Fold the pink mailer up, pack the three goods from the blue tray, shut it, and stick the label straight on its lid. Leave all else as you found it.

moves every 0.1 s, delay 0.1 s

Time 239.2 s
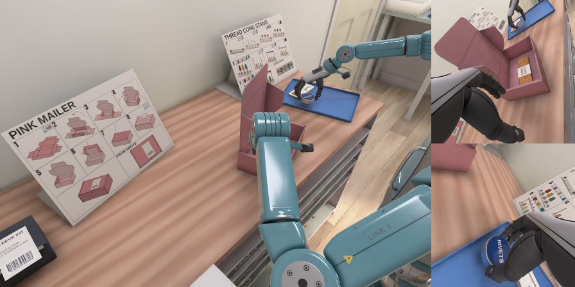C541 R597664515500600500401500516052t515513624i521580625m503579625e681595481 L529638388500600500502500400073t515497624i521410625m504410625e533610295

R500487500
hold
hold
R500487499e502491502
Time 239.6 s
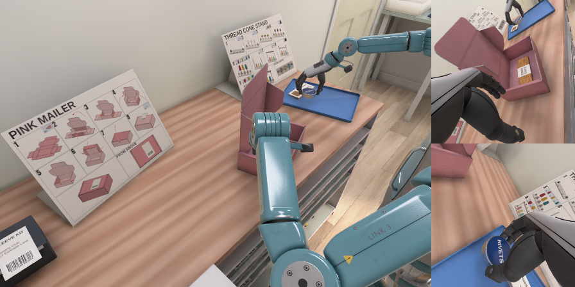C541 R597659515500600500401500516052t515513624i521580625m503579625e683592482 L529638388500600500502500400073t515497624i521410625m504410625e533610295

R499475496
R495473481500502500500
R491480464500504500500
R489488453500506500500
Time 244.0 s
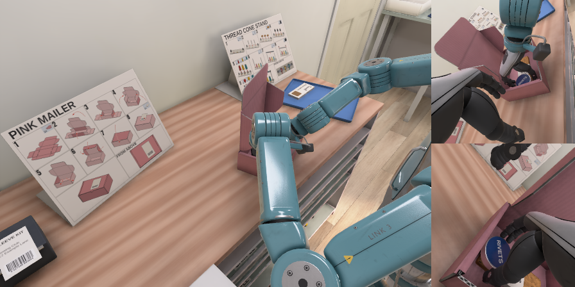C541 R541667419500600500411500546068t515505624i521588625m503588625e622607451 L529638388500600500502500400073t515497624i521410625m504410625e533610295

R500488500
R501477501
R502467502
R511465506
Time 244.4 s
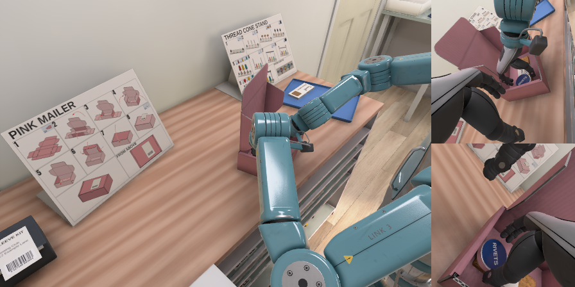C541 R541660419500600500411500546069t515505624i521588625m504589625e621604453 L529638388500600500502500400073t515497624i521410625m504410625e533610295

R525469514e516485525
R537479522e527488532
R544490527500501499500e536494534
R544497532500502499500e542498532
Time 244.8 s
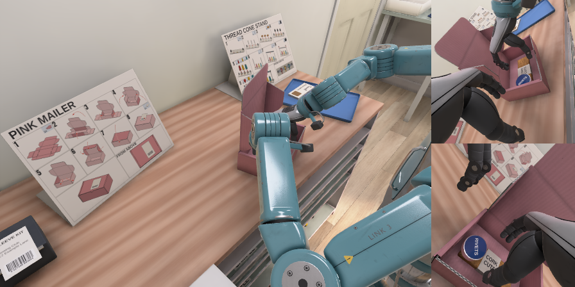C541 R550648424499600500411500546069t515505624i521588625m504589625e628599462 L529638388500600500502500400073t515497624i521410625m504410625e533610295

R540500538500502499500e545497529
R536501542500503500500e546495525
R532501545500504500500e545493521
R529500547500505499500
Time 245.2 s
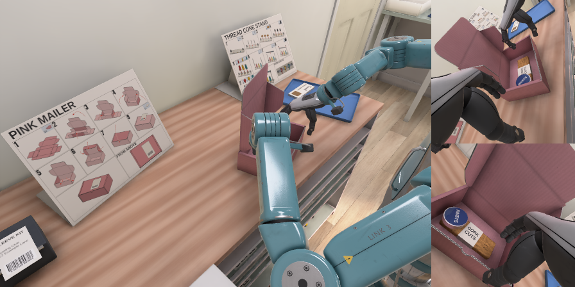C541 R567648440499600500413500549069t515505624i521588625m504589625e647598475 L529638388500600500502500400073t515497624i521410625m504410625e533610295

R528500547500505499500
R528500547500504500500
R528500547500504500500
R525501549500504499500e537488505
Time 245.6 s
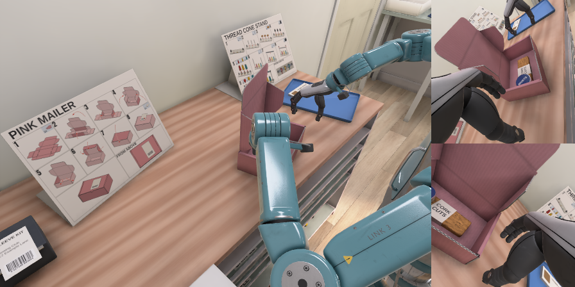C541 R581648463499600500417500555069t515505624i521588625m504589625e670594482 L529638388500600500502500400073t515497624i521410625m504410625e532610295

R521502551500504499500e531488503
R516502552500504500500e524491501
R511503553500504500500e516493500
R508503554500504500500
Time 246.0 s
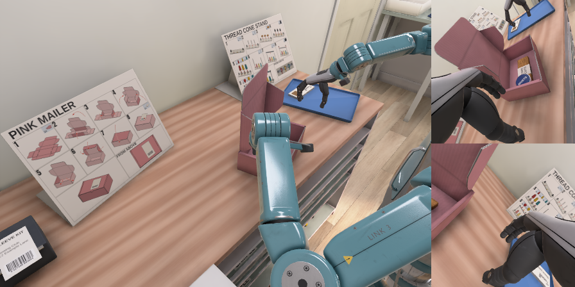C541 R588648482500600500420500559069t515505624i521588625m504589625e680591483 L529638388500600500502500400073t515497624i521410625m504410625e532610295

R507504554501504500500
R507504554501503500500
R507504554500503500500
R506503555500504501500
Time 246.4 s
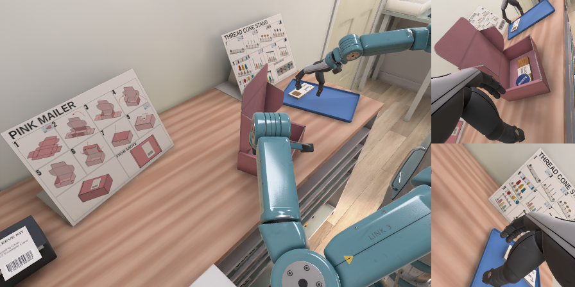C541 R592650505500600500423501564069t515505624i521588625m504589625e682589483 L529638388500600500502500400073t515497624i521410625m504410625e533610295

R506503554501504501500
R507504552501503500500
R507505549501503500500
R505509539
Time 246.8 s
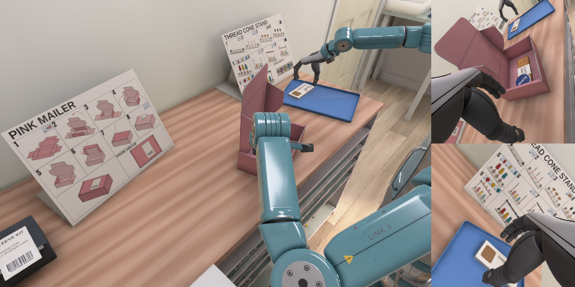C541 R594652531500600499426500568069t515505624i521588625m504589625e675590483 L529638388500600500502500400073t515497624i521410625m504410625e533610295

R504515525501502500500
R502515512
R501508504
R500502501
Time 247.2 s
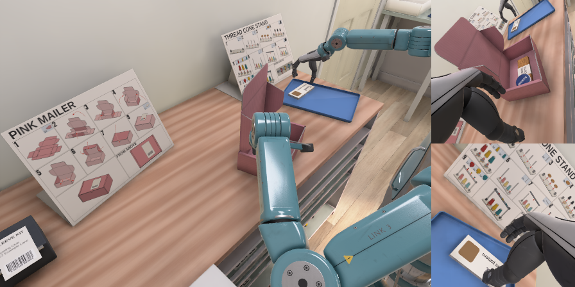C541 R596657541500600500428500569069t515505624i521588625m504589625e670593482 L529638388500600500502500400073t515497624i521410625m504410625e533610295

hold
hold
hold
R503511502e497501500
R506523504
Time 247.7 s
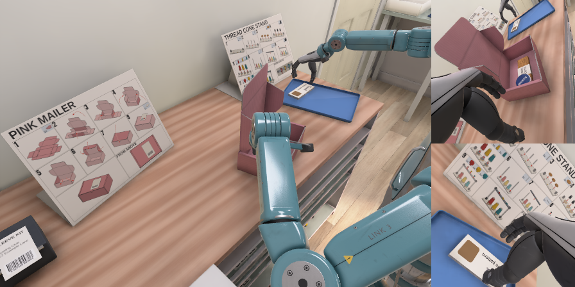C541 R596657541500600500428500569069t515505624i521588625m504589625e670593482 L529638388500600500502500400073t515497624i521410625m504410625e533610295

R505529503
R502529501
R500522500
R499514500
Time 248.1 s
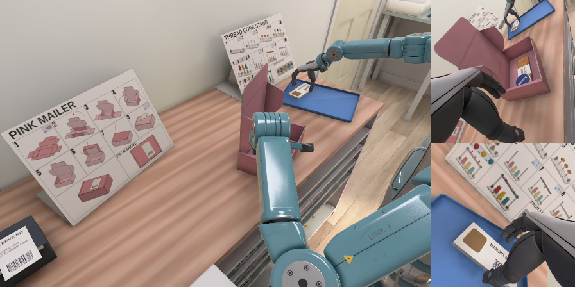C541 R597669542500600500428500569069t515505624i521588625m504589625e667597480 L529638388500600500502500400073t515497624i521410625m504410625e533610295

R500507500
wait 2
Rt500503500i500497500m500497500
Rt500508500i500491500m500492500
Rt500512500i500488500m500488500
